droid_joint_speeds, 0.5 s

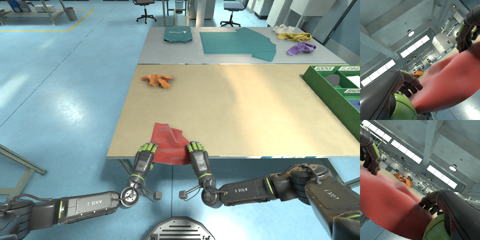R joints 42 29 -111 95 -54 -75 121, 436 -50 787, 68 18 -71, 69 16 71, 72, tips 15 4 124, 21 91 125, 4 90 125, -13 89 122, -27 90 109. L joints 24 42 -86 98 -70 -58 120, 435 121 787, 70 -17 -70, -68 17 -72, 46, tips 16 -22 124, 21 -83 125, 4 -84 125, -13 -83 122, -28 -83 109. Torso joints 476. Base. Head 0 50. Camera 98 1 1440, 64 0 -77, 0 -100 0

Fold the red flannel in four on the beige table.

[-0.11, -0.07, -0.05, -0.23, -0.38, -0.25, 0.32, 0.28, 0.001, -0.001, -0.001, 0.000, 0.004, 0.000, 0.000, 0.001, 0.000, 0.000, 0.002, 0.000, 0.002, -0.001, 0.001, -0.10, -0.10, -0.02, -0.23, -0.47, -0.28, 0.43, 0.30, -0.004, 0.072, 0.008, 0.001, -0.042, 0.002, 0.000, -0.025, 0.003, 0.000, -0.021, 0.001, 0.003, -0.016, 0.000, 0.001, 0.000, 0.000, 0.000, 0.00, 0.00]
